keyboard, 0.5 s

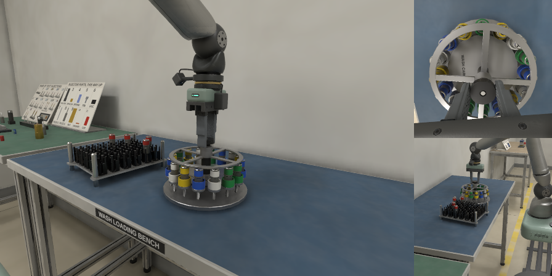R 2 113 508, 0 100 0, 47 0 88, 35. Camera 243, 1 21 98, 100 -3 0

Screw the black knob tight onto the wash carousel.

> e60 x34
